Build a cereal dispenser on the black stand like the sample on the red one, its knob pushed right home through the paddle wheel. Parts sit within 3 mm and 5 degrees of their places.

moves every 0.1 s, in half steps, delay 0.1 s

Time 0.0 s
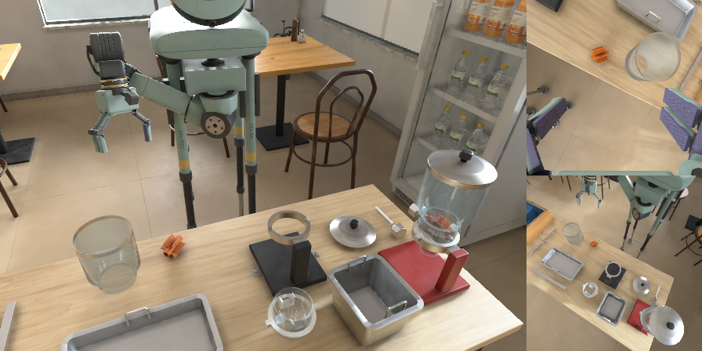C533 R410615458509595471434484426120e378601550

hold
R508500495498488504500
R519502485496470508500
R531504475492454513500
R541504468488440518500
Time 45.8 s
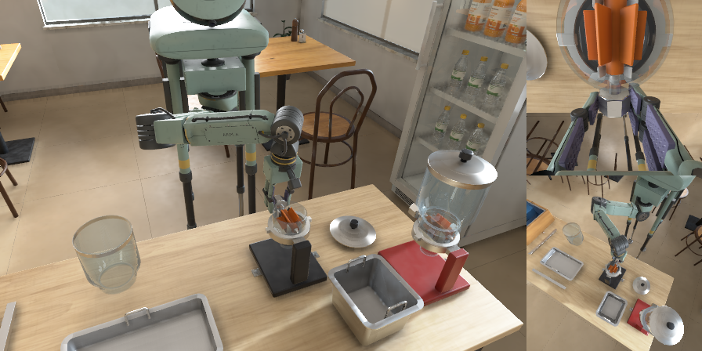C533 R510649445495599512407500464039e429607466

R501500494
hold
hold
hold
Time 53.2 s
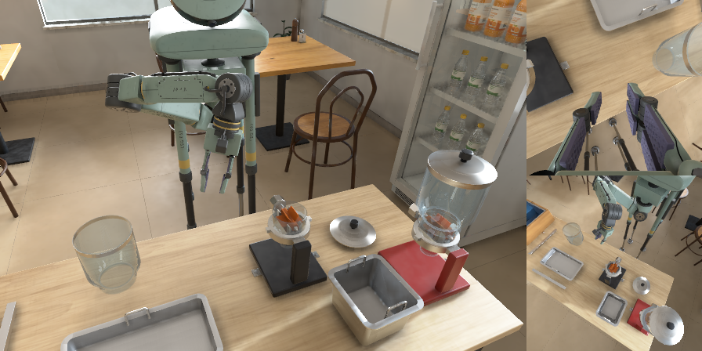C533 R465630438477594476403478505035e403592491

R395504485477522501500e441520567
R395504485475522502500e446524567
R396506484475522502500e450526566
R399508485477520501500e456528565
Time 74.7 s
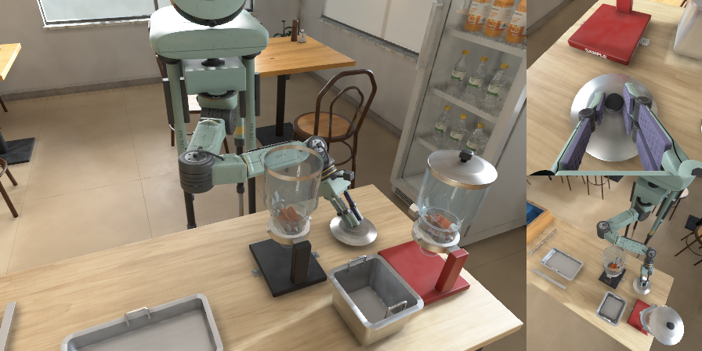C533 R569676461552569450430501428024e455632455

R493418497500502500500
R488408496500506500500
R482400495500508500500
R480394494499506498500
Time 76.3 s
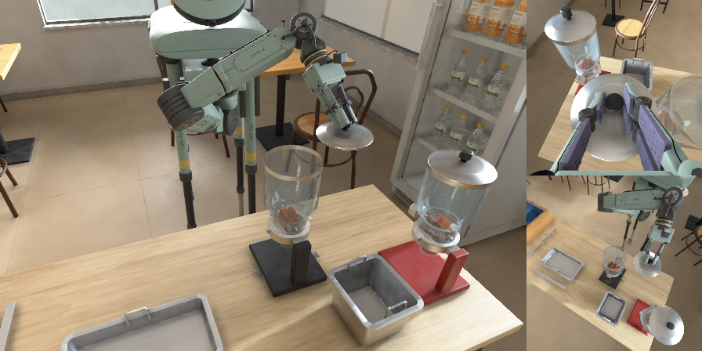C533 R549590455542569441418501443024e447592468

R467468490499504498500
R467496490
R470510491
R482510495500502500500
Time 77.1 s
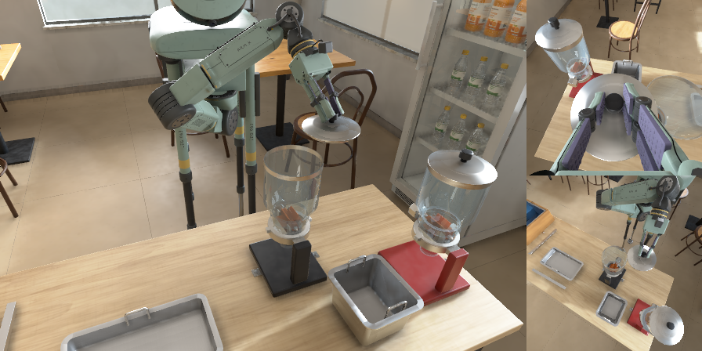C533 R540586452541569440416502445024e441591469

R486502485
R469502470
R451504455
R440506446e448530501
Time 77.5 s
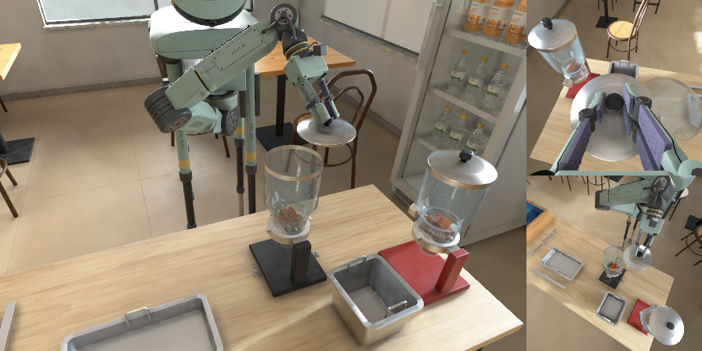C533 R535586447541569440416502445024e438594469

R435506442
R435504442498500501500
R444506448
R456508459
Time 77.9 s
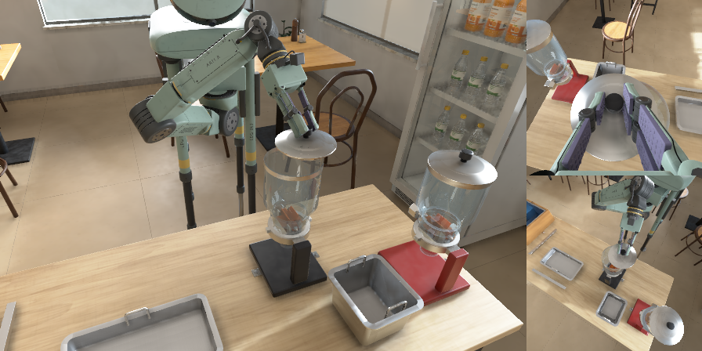C533 R521587435541568440417501445024e427601469

R472510475
R485514488
R495518496
R499520498
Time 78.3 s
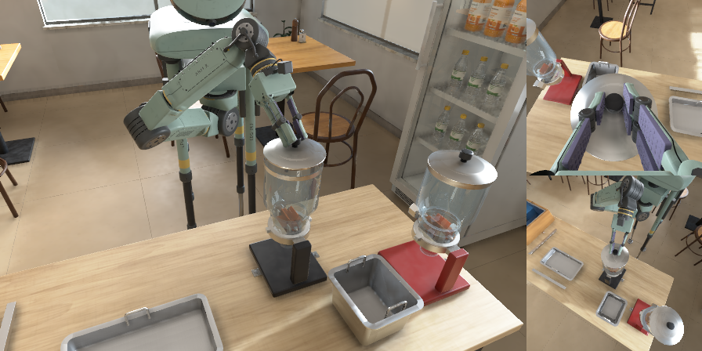C533 R516590430541568439416501445024e422606469

R500520500
R500518500e492506503
R500512500
hold
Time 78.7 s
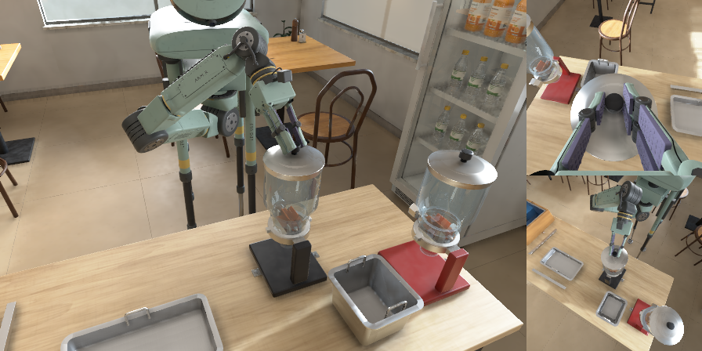C533 R516594429541568439416501445024e421609469

hold
R500502500502500499520
hold
hold
hold
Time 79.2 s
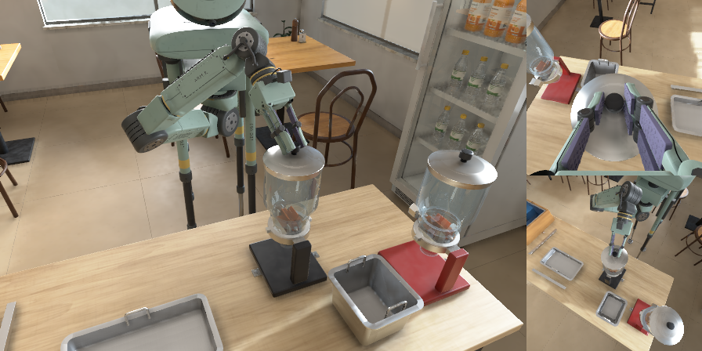C533 R516595430541568440416502445030e420609469

hold
hold
hold
hold
R494478509500500500540
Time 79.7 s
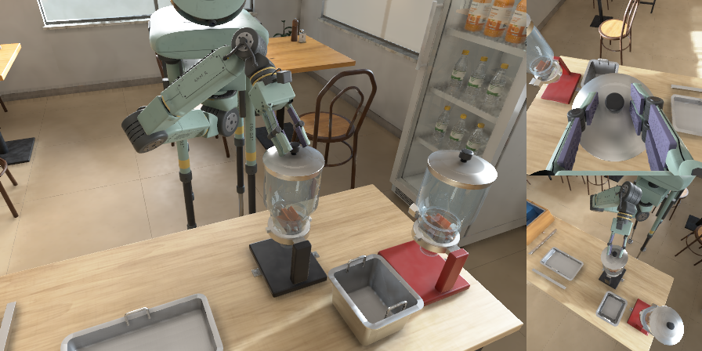C533 R516595430541568440416502445045e420609469

R487456520500500500540
R480446532500500500540
R475446538500500500540
R466464551501500502540
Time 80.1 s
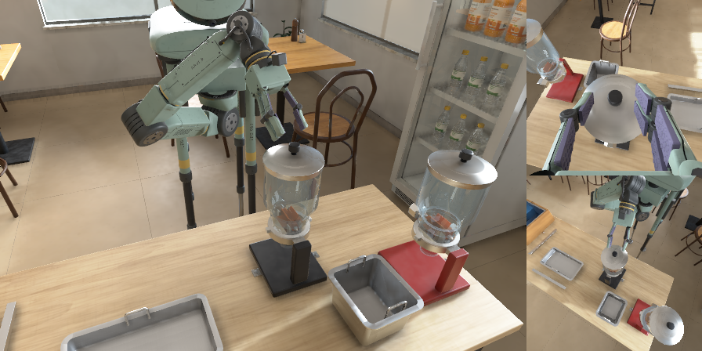C533 R513585435541568440416502445062e421605471

R458480564499500503540e467484526
R454486571500500500540e449476546
R456490567500500500536e448480548
R468494550e468490531
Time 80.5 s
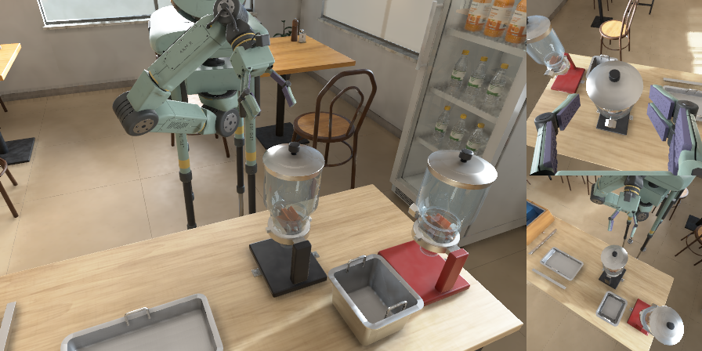C533 R503580449541568439416501445097e414600477

R480498532
R490500514
hold
hold
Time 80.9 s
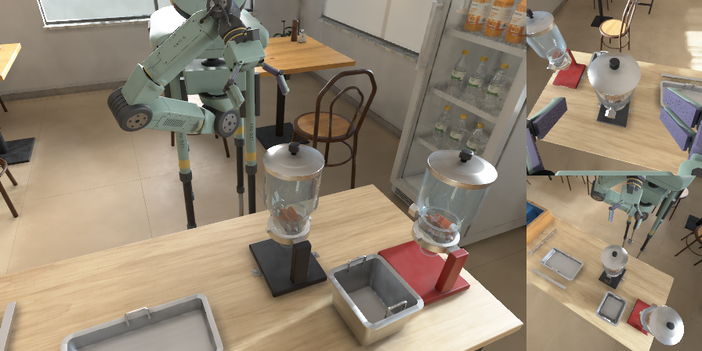C533 R499580455541568439416501445119e409599481

hold
hold
hold
hold
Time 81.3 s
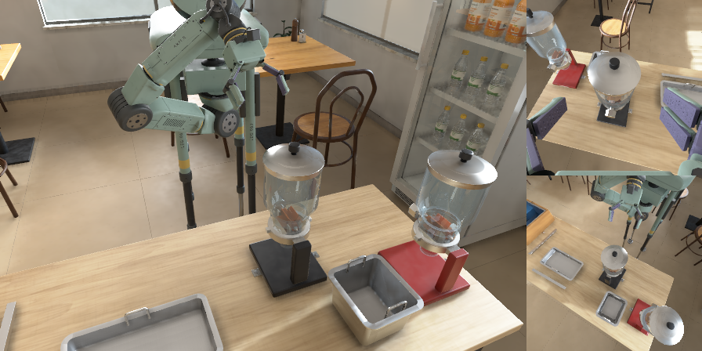C533 R499580455541568439416501445119e409599481

hold
hold
hold
hold
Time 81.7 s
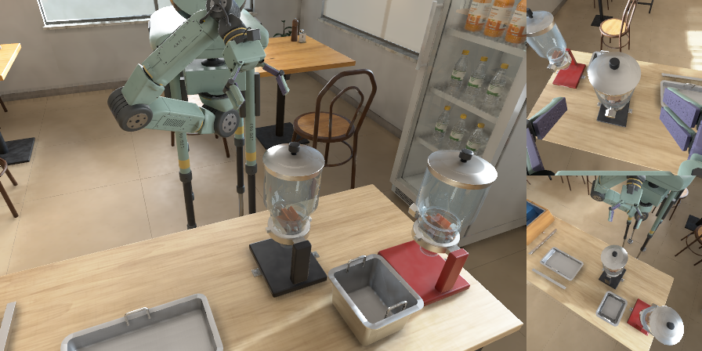C533 R499580455541568439416501445119e409599481

done
